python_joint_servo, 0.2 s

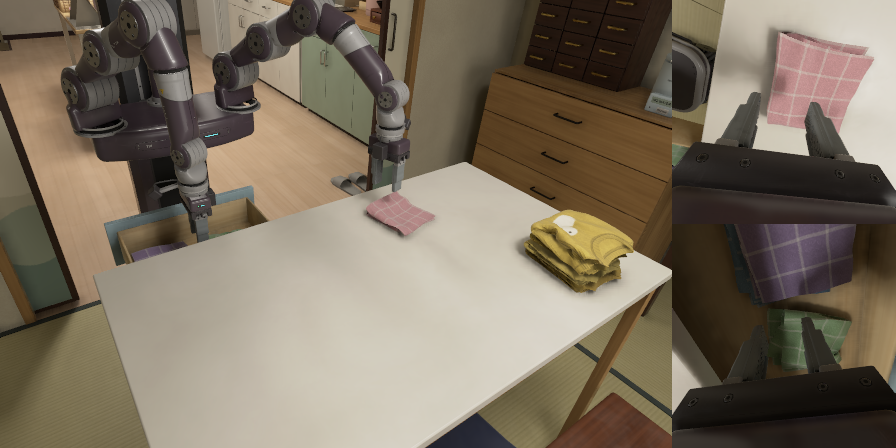R joints -25 49 0 124 -3 7 -61, 355 -50 746, -1 -1 -100, -100 0 1, 41. L joints 24 53 -5 82 1 47 -100, 527 400 861, 5 2 -100, 97 25 5, 53. Torso joints 632. Base. Camera 1327 -280 1420, -69 46 -56, 53 85 4
right.servo_j([-0.445, 0.860, 0.005, 2.168, -0.061, 0.124, -1.064])
right.gripper.move(0.041)
left.servo_j([0.427, 0.919, -0.079, 1.424, 0.009, 0.821, -1.751])
left.gripper.move(0.053)
torso.move(0.632)
base.move(0.000, 0.000, 0.000)

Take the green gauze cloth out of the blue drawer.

right.servo_j([-0.467, 0.880, -0.012, 2.118, -0.028, 0.168, -1.074])
